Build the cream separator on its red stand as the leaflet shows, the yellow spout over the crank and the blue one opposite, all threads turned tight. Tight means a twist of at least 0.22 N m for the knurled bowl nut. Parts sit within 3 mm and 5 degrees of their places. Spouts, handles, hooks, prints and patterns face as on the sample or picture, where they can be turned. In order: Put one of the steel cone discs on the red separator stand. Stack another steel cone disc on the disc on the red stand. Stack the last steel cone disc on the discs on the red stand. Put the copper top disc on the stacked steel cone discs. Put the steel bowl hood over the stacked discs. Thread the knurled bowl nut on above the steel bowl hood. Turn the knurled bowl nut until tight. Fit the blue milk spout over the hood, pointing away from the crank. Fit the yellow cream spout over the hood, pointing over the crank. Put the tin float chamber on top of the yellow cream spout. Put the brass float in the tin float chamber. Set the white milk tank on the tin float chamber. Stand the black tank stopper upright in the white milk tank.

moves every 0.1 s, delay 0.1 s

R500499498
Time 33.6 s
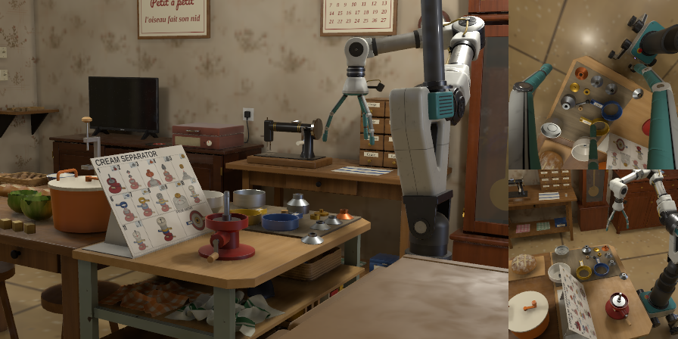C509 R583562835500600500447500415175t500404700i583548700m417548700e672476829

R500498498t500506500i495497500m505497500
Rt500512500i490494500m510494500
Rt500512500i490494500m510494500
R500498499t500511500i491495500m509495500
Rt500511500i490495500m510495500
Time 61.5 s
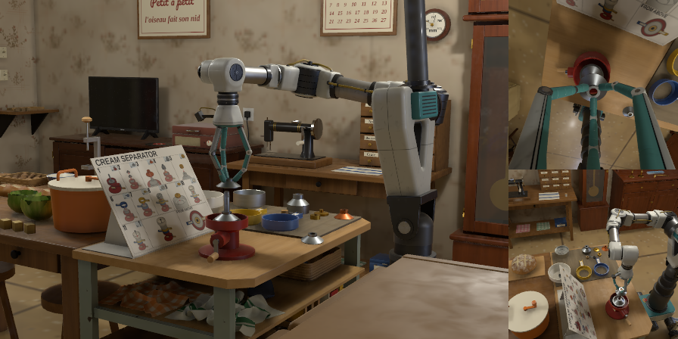C509 R483580737500600500567499574022t500484699i515509699m484510699e543513804

R499504498t500513496m516489494
hold
hold
hold
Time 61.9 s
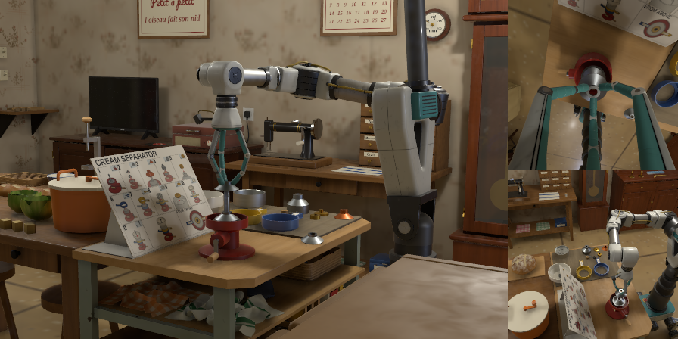C509 R483581737500600500567500574022t500484699i515509699m484510699e542514803

R501506499
R501512499
R500518499
R500520499
R500524498
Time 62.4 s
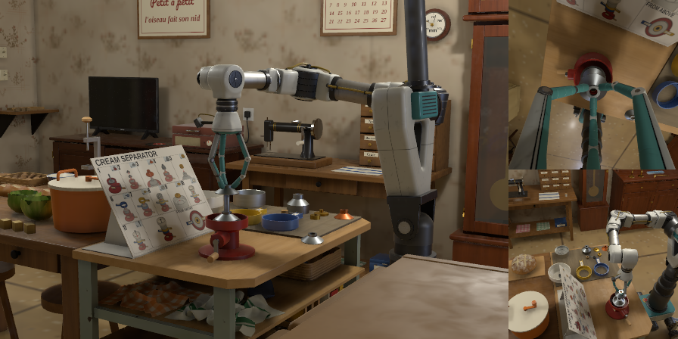C509 R483585737500600500567500574022t500484699i515509699m484510699e542516803

R501528498
R500530499
R500529499
R501524499
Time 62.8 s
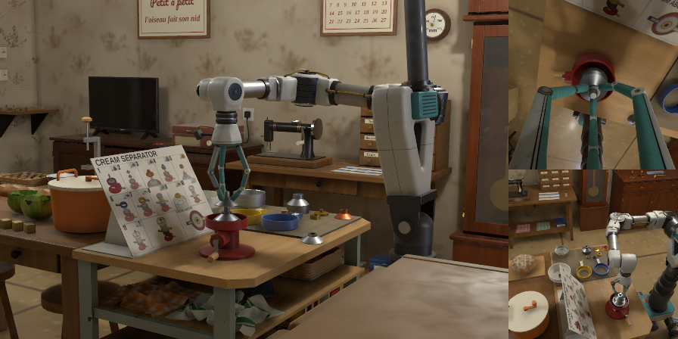C509 R483594737500600500567500574022t500484699i515509699m484510699e541520804

R501517499
R501510498
hold
Rt500515495i481488492m517488493
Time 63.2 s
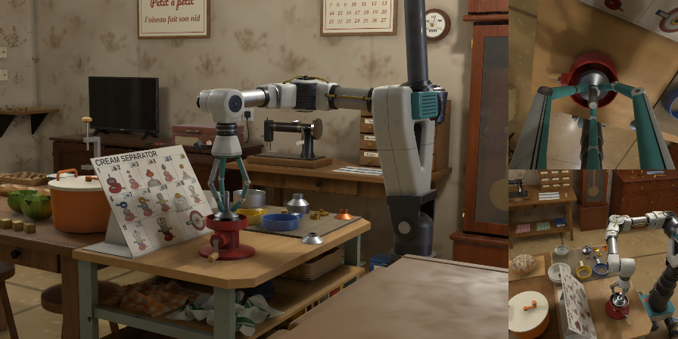C509 R483600737500600500567500574022t500483699i515509699m484510699e541524804

Rt500517494i479487491m519487492
Rt500519494i476486490m522485491
Rt500520493i475485489m523485490
R500501499t500510497i487492495m512492496
Rt500499500i500500501m500500501
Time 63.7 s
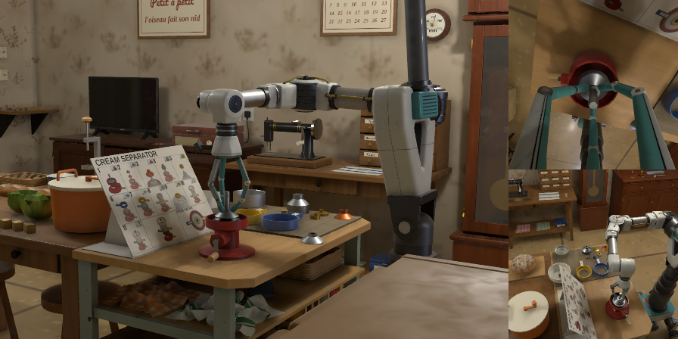C509 R483600737500600500567500574022t500484699i515509699m484510699e541524804

R500500499i501500500m499500500
Rt500499500i502501500m499501500
R500495499t500498500m498501500
R501485499t500497500i502501500m498501500
R501470498t500490500i508504500m492504500
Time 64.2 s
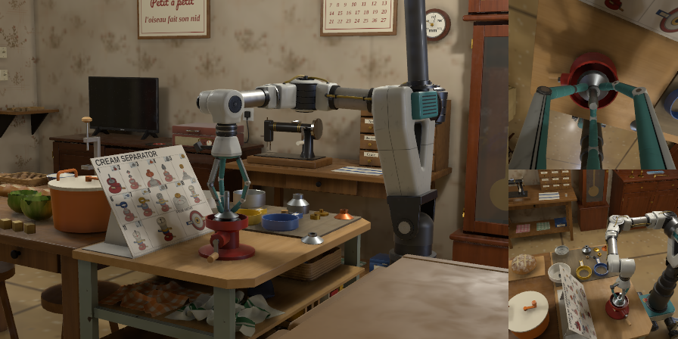C509 R483601737500600500567500574027t500481699i517510699m482511699e541524804

R501455498t500488500i510506500m490505500
R503450500m493504500
R508453503i504503500
R518468508501500500500
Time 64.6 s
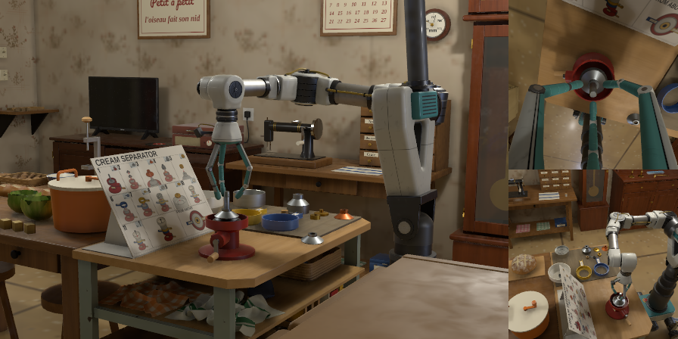C509 R483589737500600500567500574049t500469699i526515699m473516699e542518804

R532485515502500499500
R543503521503500499500
R551517525504500499500i501500500e527502537
R555527527504500500500
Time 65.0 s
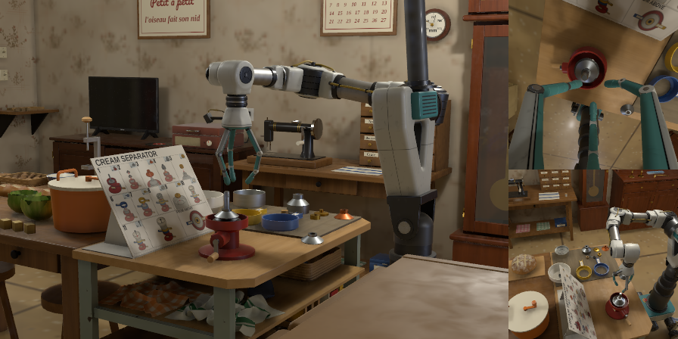C509 R491581741500600502567499574051t500468699i527516699m473516699e546514810

R557531527504500500500
R557532527504500499500
R557532527505500499500
R556532527505500499500
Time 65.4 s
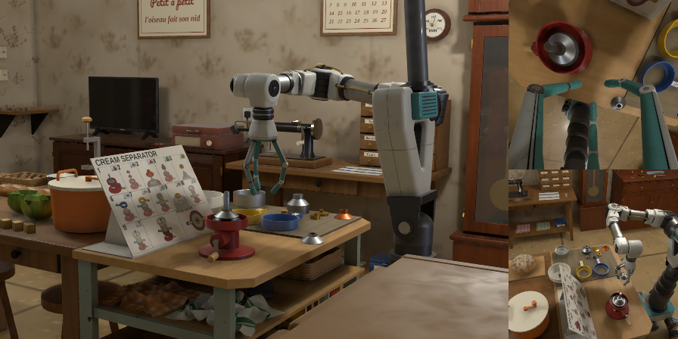C509 R510591751499600506567496574051t500468699i528516699m473516699e556516823

R556532527505500499500
R556533527504500499500
R555534526504500499500
R551535524504500499500e532514522
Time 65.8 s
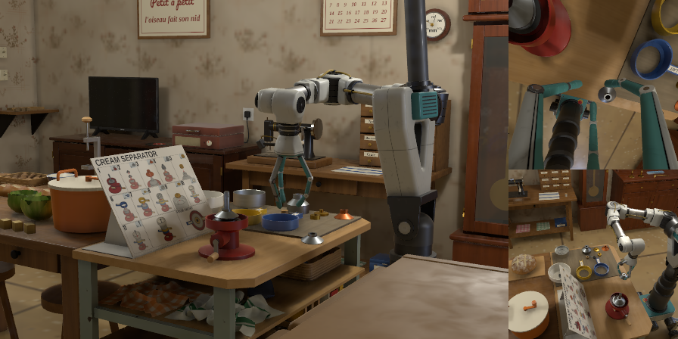C509 R528602761499599511567492574051t500468699i528516699m473516699e567520832

R543534520
R531529514502500499500
R519523508
R509516503
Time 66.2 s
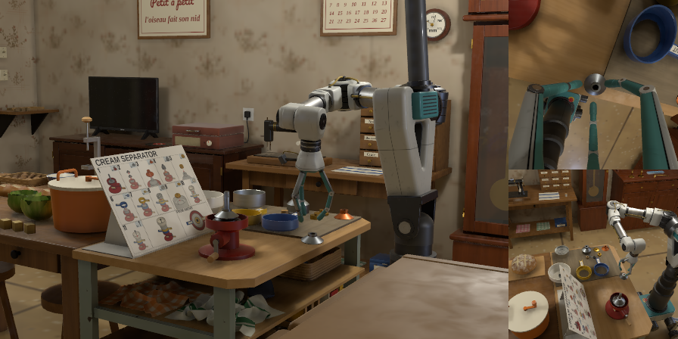C509 R543614769500599515567489573051t500468699i528516699m473516699e576525839

R503509501
R501505499
hold
hold
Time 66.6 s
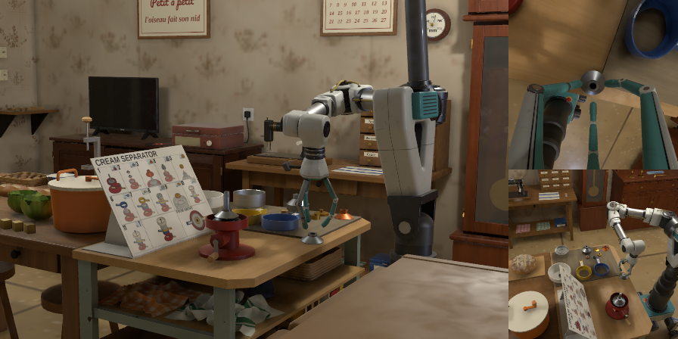C509 R546618771500599515567489573051t500468699i528516699m473516699e578528840

hold
R501504500499500501500t500502500i498499500m502499500
R502510501
R502515502498500501500t500508499i489494498m511494498
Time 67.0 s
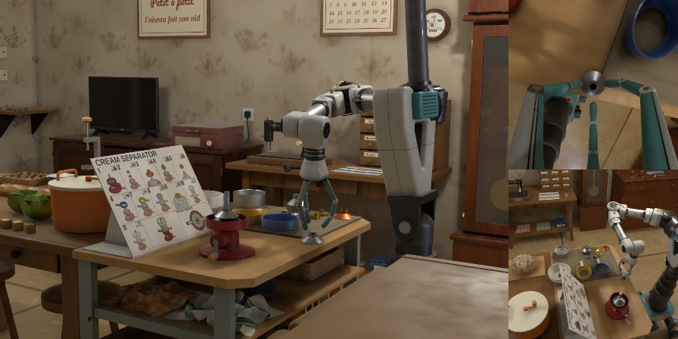C509 R545619771500599515567489573049t500469699i527516699m473515699e578528840

R501517501t500502500i498499500m502499500
R500516501499500501500t500507499i492495498m508495498
R501513500t500498501i504502501m496502501
hold
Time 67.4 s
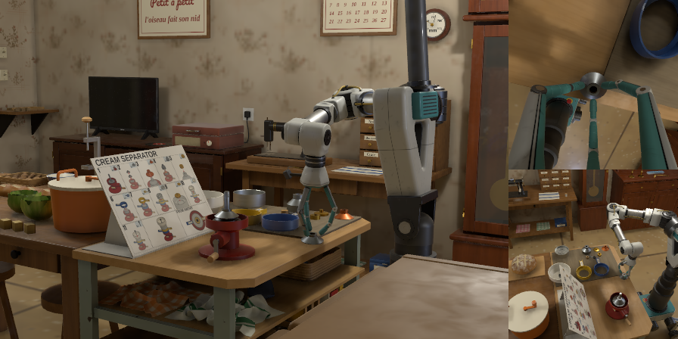C509 R546625771499599513567491573034t500475698i520512698m481511698e580532841

hold
R500500499
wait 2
R500500499t500505500i497498500m504498500
hold
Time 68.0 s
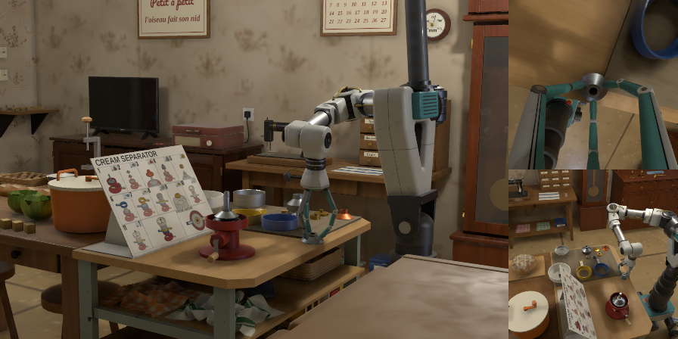C509 R546626772499599513567491573043t500472700i525514699m476514699e580533841

Rt500505500i497498500
Rt500505500i497498500m503498500
Rt500505500i497498500m503498500
Rt500505500i497498500m503498500
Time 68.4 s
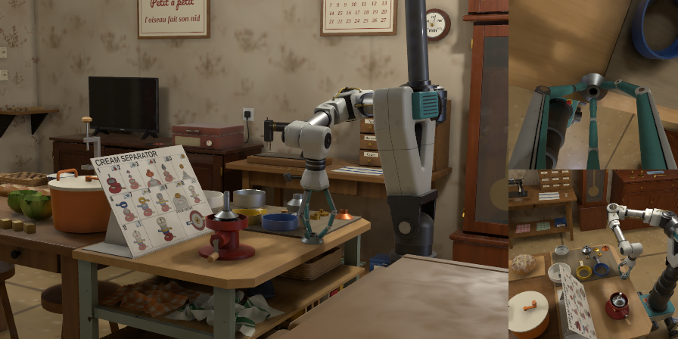C509 R546627772499599513567491573031t500480700i520512699m481511699e580533841

Rt500505500i497498500m503498500
Rt500501500i499500500m501500500
Rt500506497i491495497m509495497
R501499499
R500492499t500507498
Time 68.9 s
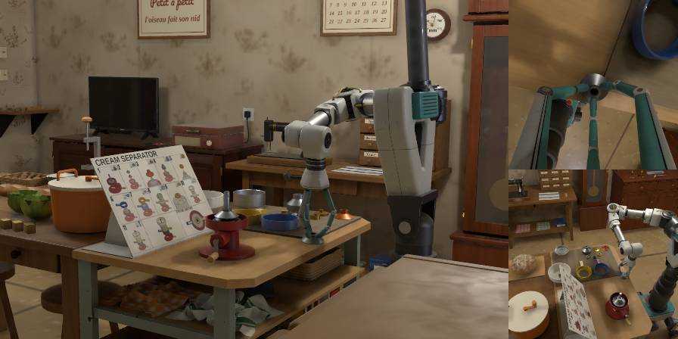C509 R546626772499599513567491573025t500484699i518510699m483510699e580533841

R499483498m508495498
R493469495t500507499i492495498m508495498
R486458491499500500500t500508498i490494497m510494497e494475496
R475450485498500500500t500509497i489494497m511493496
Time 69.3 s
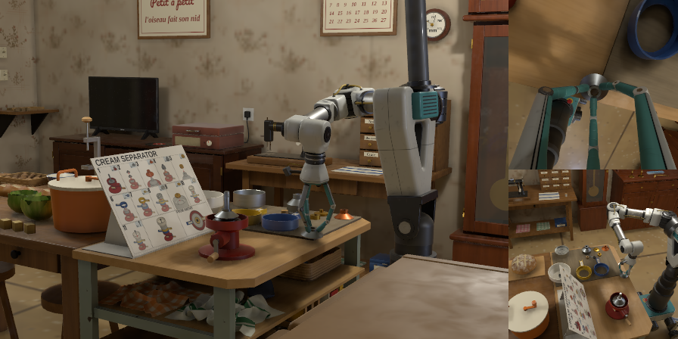C509 R545620771499599513567491573023t500485699i517510699m484510699e580531841

R466449480498500500500t500510497i487493496m512492496
R458450476497500500500i486492495m514491495
R454453474497500500500t500511496i484491494m515490494
R451456473496500500500t500513496i483490494m516489494
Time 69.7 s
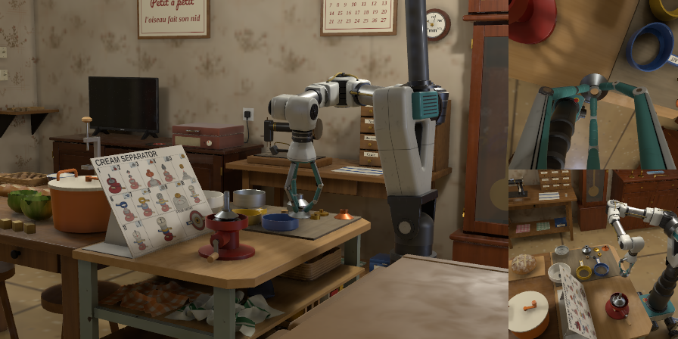C509 R533604765499599510567493574023t500485699i517510699m484510699e574522837

R449459471496500500500t500514495i482490493m517488493
R448462471496500500500t500514495i480489493m519487492
R447465470497500500500t500516495i479488492m520487492
R445468469497500500500t500516494i478487491m521486491
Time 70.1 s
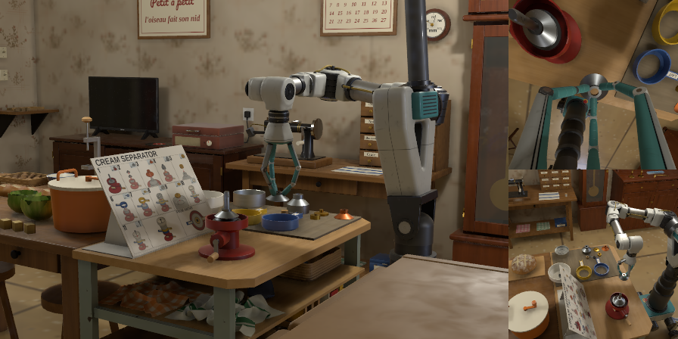C509 R516591755500600506567496574022t500486698i517510699m484510699e563516829

R444471468497500500500t500517494i477487491m523485490
R443474468496500500500t500518493i475486490m524484489e469490463
R444479468
R449485471498500501500
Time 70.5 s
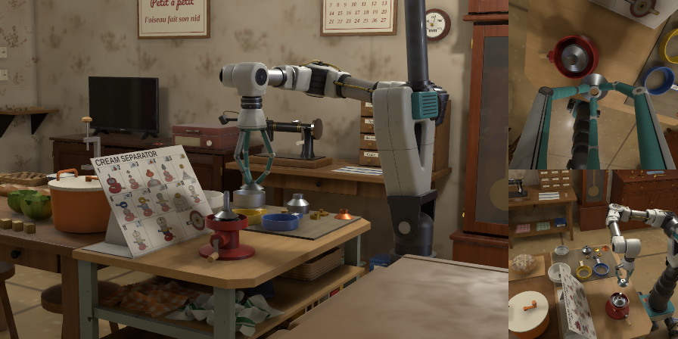C509 R498581745501600502567498574021t500486698i516510699m484510699e551513816

R456493475
R470501482499500501500
R483507489
R493508495
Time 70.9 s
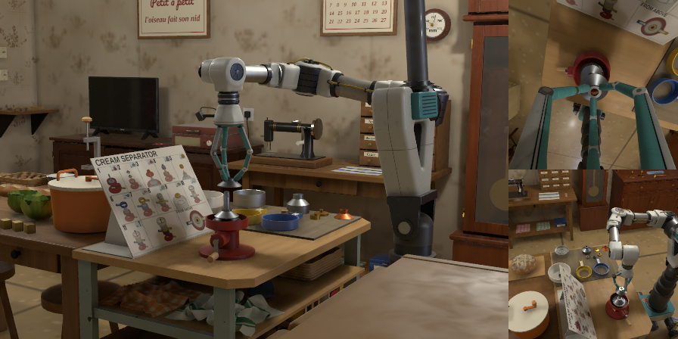C509 R484579737501600500567499574021t500486698i516510699m484510699e543511804

R498505498
R500502499
R501501499500500501500
hold
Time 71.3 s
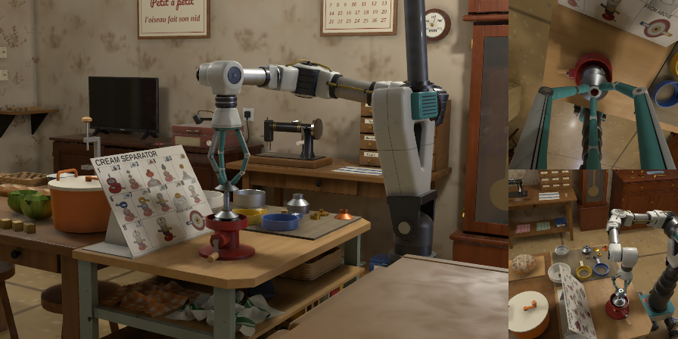C509 R483581737500600500567500574021t500486698i516510699m484510699e542513803

hold
hold
R500504497
R500510496
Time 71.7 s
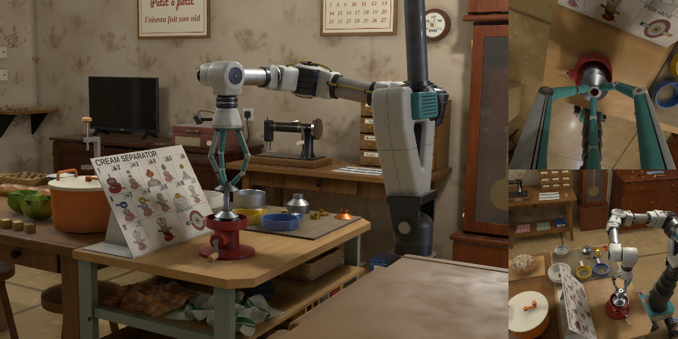C509 R483582737500600500567500574021t500486698i516510699m484510699e542513803

R500516496
R500519497
R500521498
R500524499
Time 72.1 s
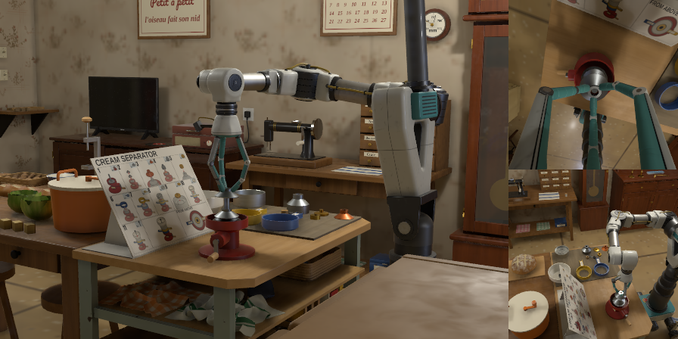C509 R483587736500600500567500574021t500486698i516510699m484510699e542515803

R500526499
R500526499
R500521499
R501516498
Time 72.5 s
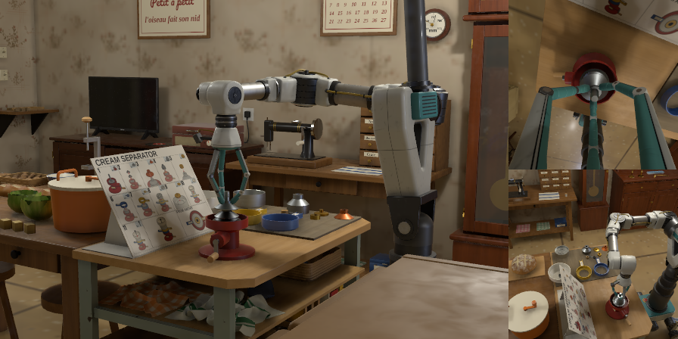C509 R482596736500600500567500574021t500486698i516510699m484510699e541520803

hold
hold
hold
R500502499
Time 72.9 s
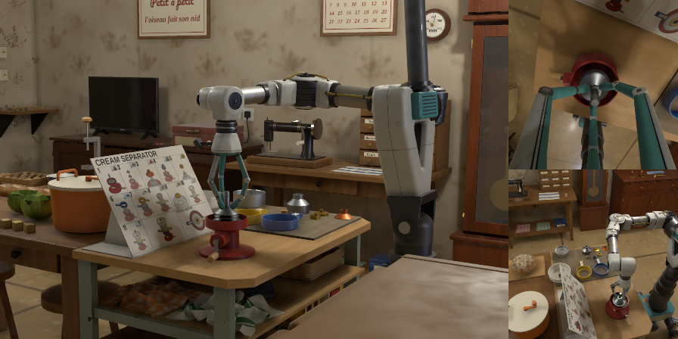C509 R483598736500600500567500574021t500486698i516510698m485510699e541522803

Rt500513496i481489493m519488493
R500501499t500504499i494496498m506496498
Rt500499500i501500500m499500500
Ri501501500m499501500
R500498499t500499500i501501500m499501500
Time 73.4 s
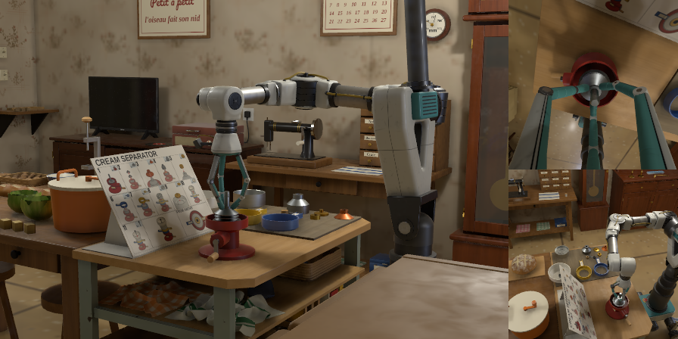C509 R482599736500600500567500574024t500484699i517510699m484510699e541522803

R500490499t500498500i502501500m498501500
R501479499t500493500i505503500m495503500
R501464498t500486500i510506500m490505500
R502455499t500487501i509505501m491505501
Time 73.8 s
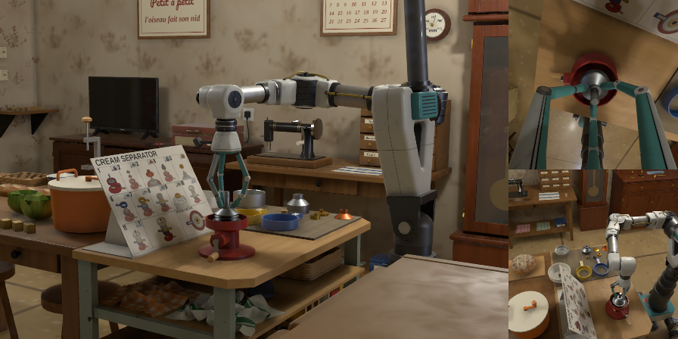C509 R482596736500600500567500574031t500481699i520512699m481512699e541521803

R506456505i505503501
R513463513t500497500
R524476527m499500500
R534487539t500499500
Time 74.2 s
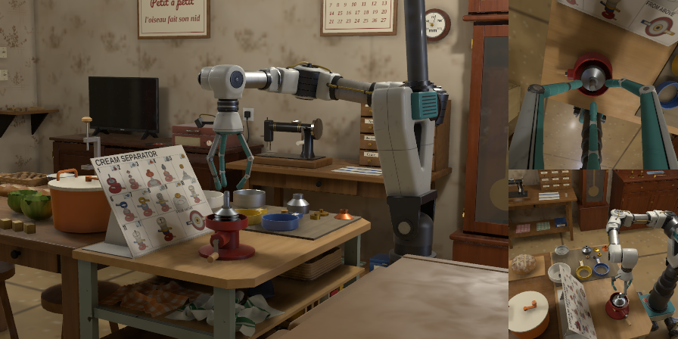C509 R484583738499600500567501574053t500468699i529517700m472517700e543514805

R541498548
R544505551
R546510551
R546513550
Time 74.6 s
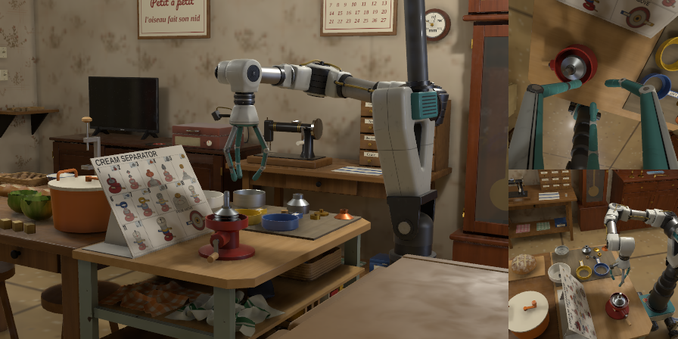C509 R496580753499600500567501574054t500467699i529517700m472516700e555513820

R545515550e553508543
R545515550e556508540
R545515551
R545516551
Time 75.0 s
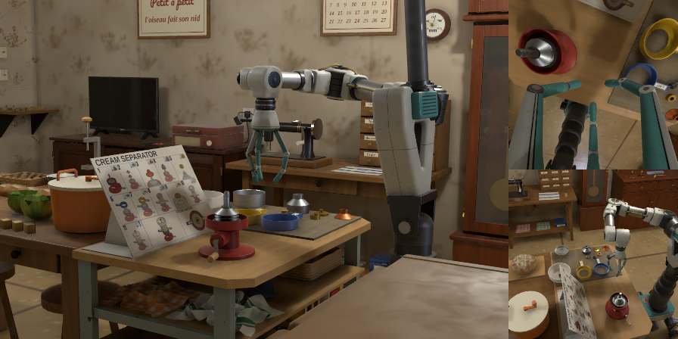C509 R511585770499600500567501574054t500467699i529517700m472516700e572516835

R545516551
R545516550
R545516550
R545515550
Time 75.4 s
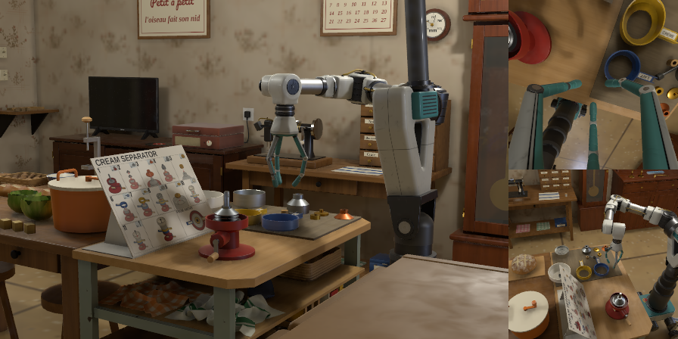C509 R526591788499600499567501574054t500467699i529517700m472516700e593520846

R544516551
R544515551e572509508
R545515551e572508503
R545515551e572508499
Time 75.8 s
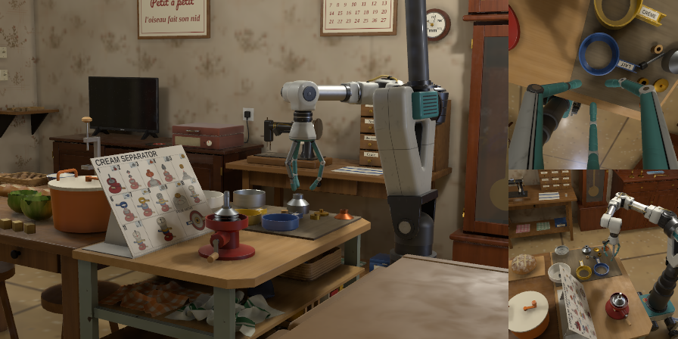C509 R540597805499600499567501574054t500467699i529517700m472516700e617525851

R545516550e570509495
R545516550e567508491
R544516550
R544516551
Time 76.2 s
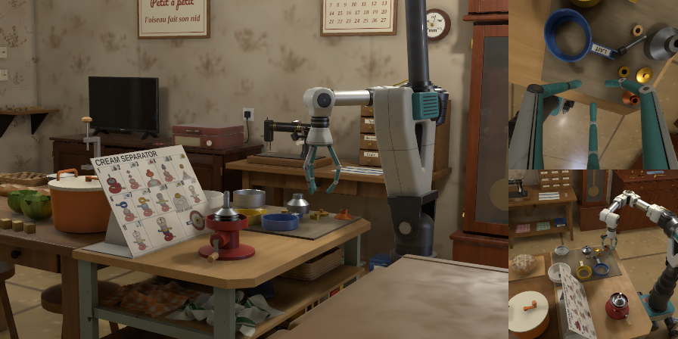C509 R555602823499600499567501574054t500467699i529517700m472516700e640527851

R545519550
R543520549
R538520543
R532520535
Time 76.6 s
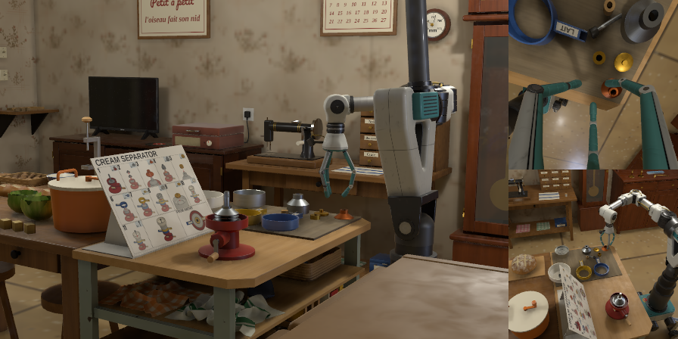C509 R570609840499600499567501574054t500467699i529517700m472516700e659530846

R521517523
R512514513
R505509505
R502506501
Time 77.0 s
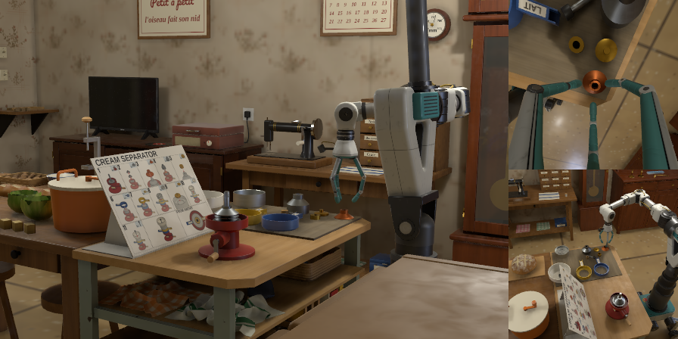C509 R578615850499600499567501574054t500467699i529517700m472516700e666531842

hold
hold
hold
hold
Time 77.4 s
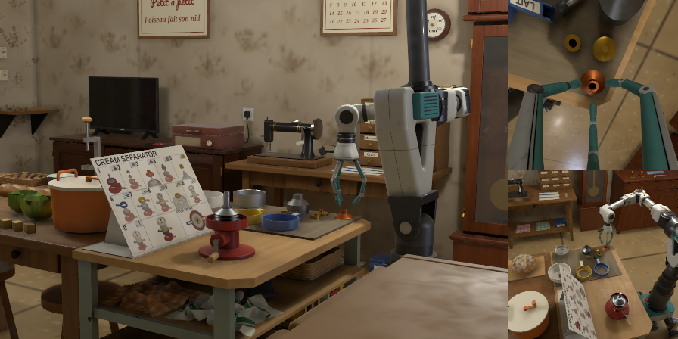C509 R579617851500600500567500574054t500467699i529517700m472516700e667531842

R499507498i499499500m501500500
R499516498t500506499i492495498m508496498
R499521498t500502500i498499500m502499500
R500519498t500503499i496497499m504497499
Rt500510498i487492497m513492497
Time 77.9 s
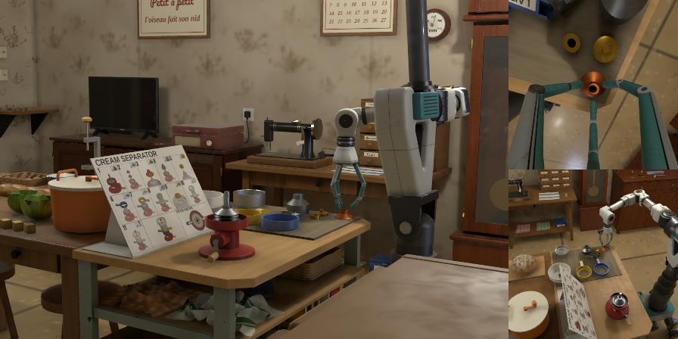C509 R578621851500600500567500574044t500470699i524514699m476514699e666531843

R501505499t500501501i501500501m499500501
hold
Ri508505502m491505502
Rt500498500m497502500
